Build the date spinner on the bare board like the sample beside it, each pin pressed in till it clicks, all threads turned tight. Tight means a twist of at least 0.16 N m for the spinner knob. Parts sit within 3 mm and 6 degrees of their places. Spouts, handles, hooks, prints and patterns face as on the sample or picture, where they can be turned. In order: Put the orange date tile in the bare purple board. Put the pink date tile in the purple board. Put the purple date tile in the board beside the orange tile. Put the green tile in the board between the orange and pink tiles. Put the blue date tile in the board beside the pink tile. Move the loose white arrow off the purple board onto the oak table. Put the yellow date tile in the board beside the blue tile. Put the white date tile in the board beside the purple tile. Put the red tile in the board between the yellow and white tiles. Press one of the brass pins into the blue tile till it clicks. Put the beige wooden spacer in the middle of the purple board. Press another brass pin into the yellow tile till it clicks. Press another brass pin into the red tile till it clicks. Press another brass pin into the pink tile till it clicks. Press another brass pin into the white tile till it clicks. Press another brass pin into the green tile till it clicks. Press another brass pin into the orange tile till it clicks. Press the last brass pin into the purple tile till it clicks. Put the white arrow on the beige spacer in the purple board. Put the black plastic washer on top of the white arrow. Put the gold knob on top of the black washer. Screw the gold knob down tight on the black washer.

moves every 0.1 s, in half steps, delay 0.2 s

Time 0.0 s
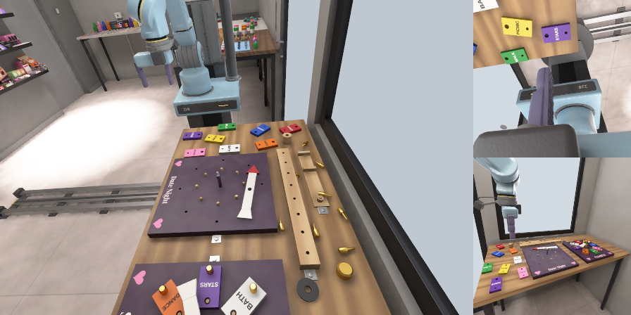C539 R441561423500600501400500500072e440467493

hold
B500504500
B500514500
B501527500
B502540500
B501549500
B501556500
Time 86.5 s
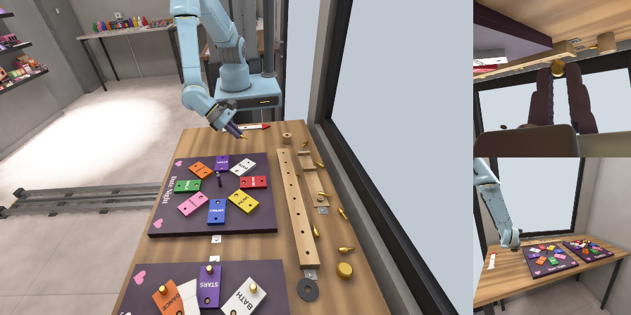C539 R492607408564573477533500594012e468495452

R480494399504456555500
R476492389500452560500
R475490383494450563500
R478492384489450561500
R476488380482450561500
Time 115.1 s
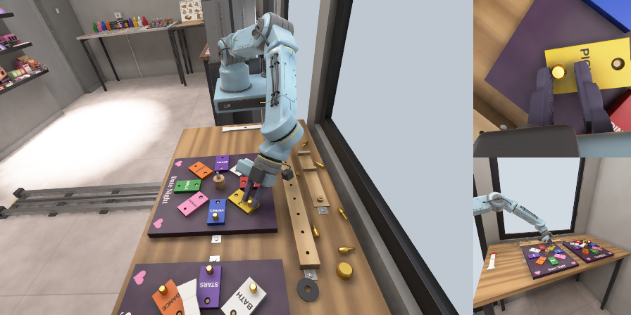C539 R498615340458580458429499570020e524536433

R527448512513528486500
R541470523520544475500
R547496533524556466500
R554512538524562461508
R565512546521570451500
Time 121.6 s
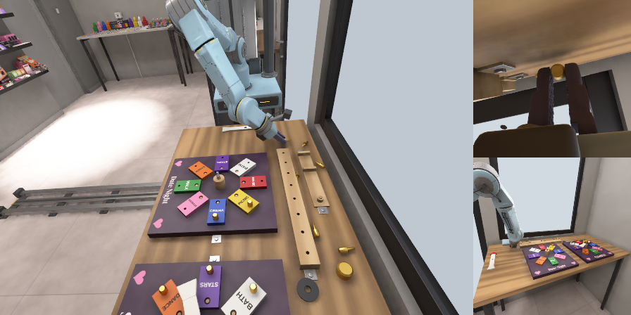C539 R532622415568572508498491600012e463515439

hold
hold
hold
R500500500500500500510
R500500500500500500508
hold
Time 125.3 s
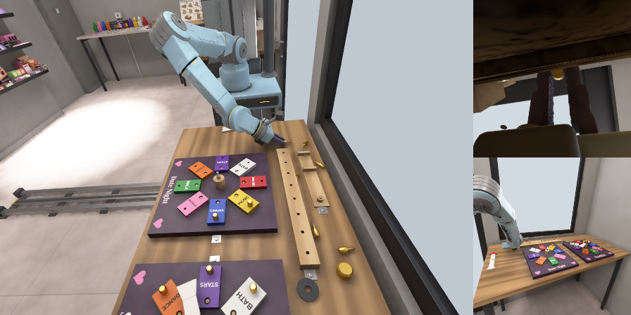C539 R532621415580560502498499600012e446527440

R490436474499496523500
R480450452497494543500e619388524
R471478433496490558500e631422516
R465488421495490565500e633450507
R466492423494492566500e620476501
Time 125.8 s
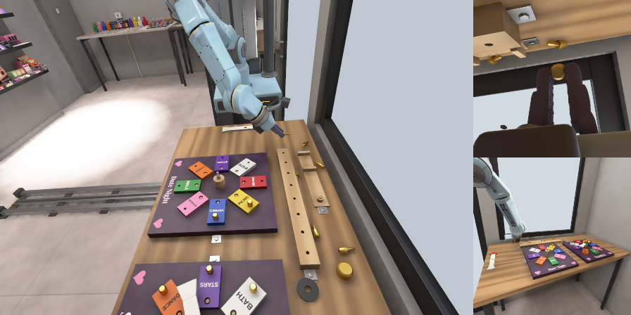C539 R528609405559581505493500600012e470503445

R463496422491490565500e618494497
R462500420491490565500e625512493
R461496414488490571500e630530491
R459494411485488575500e627548488
R457494407485488575500e618566486
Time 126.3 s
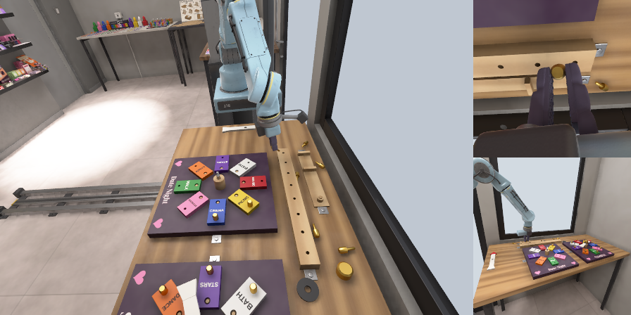C539 R518608386507600502484499599012e495501444

R458496409482488574500e609584482
R466500420484490564500e590588484
R478510446488492544500
R488518470492496523500
R494514490496498509500
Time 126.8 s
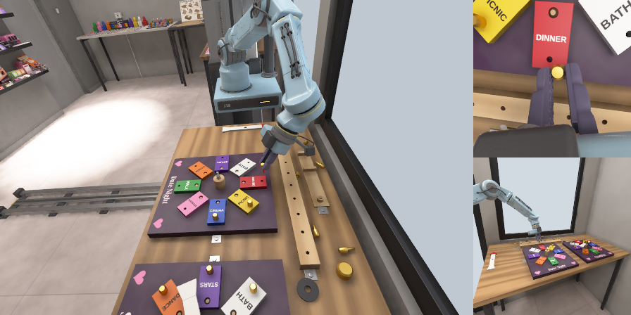C539 R507607362445582486474499597012e527523439

hold
hold
hold
hold
R498506501
R499512503497500499500
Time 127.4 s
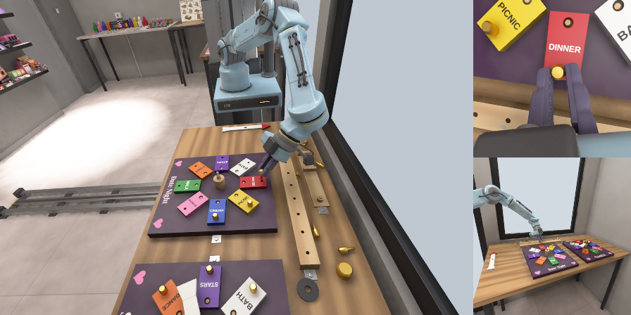C539 R507608361442580484473500596012e529525439

R498516501
R500518500
R500524500
R500526500
R498526501
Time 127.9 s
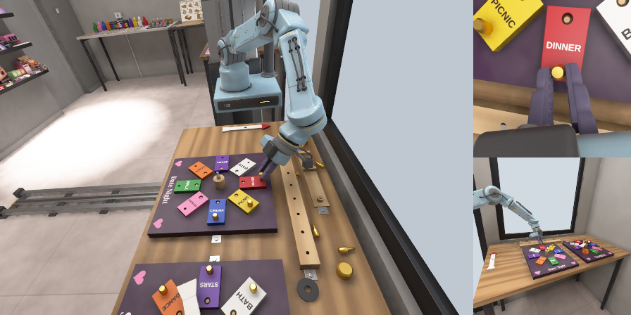C539 R506612361442580483473501596012e529527438

R498524501
R498522501
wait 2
R498510501
R498504501501500497510
R498502501501500497508
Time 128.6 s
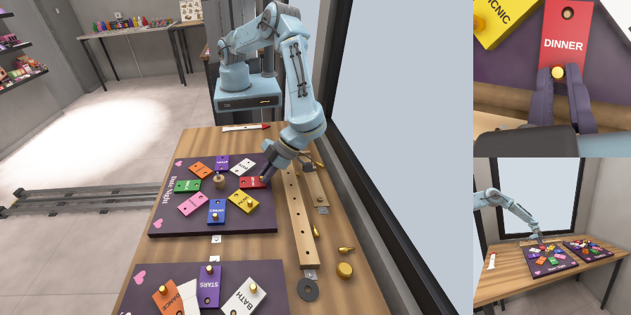C539 R506615361442579482473501596012e530529438

hold
hold
hold
hold
R498486501
R501470497501498502500
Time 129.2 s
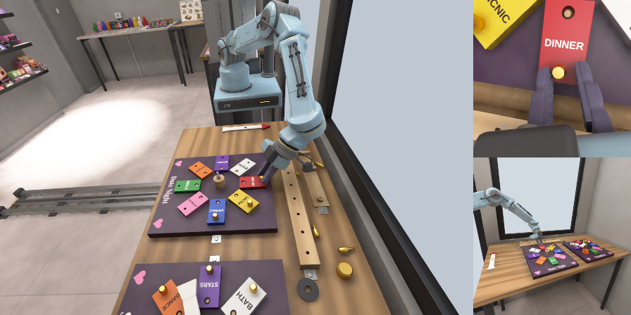C539 R506615361443580482473502596020e529529438

R508450486500488500500
R519446469500474500500
R536466443502446499500
R553494419503422498480
R562508407502410499500
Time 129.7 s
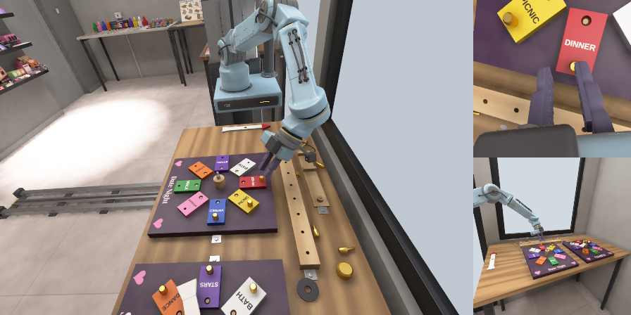C539 R509605356446580474459501591020e528524439

R563510409502408499500
R557508422502418499500
R550508430502426499500
R545510442500436500500
R540524450499440498500
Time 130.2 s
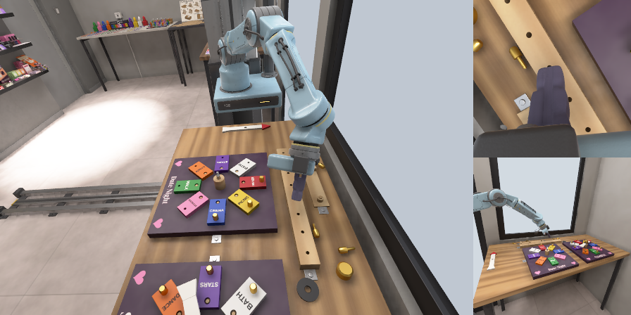C539 R525607333480582446406499534000e518530433

R536536459499446498500
R523538468500466500500
R510532478500486500500
R505520488
hold
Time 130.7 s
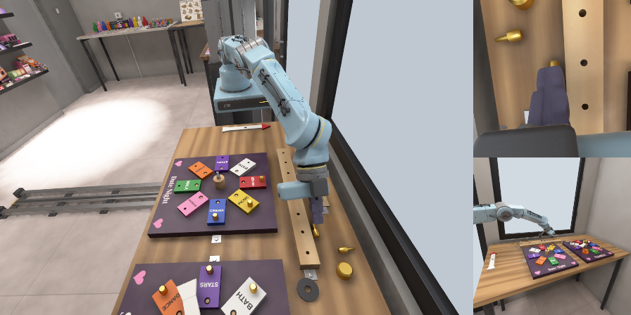C539 R534615321505582444401499490000e508552426

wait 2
R500502500
hold
R500504500
R500512500
R500518500
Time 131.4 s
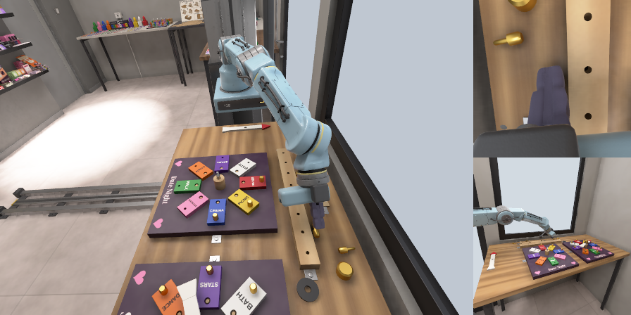C539 R534616320506582443401500490000e509554425

R500524500
R502520499
R506514499
R509506500
R512506500
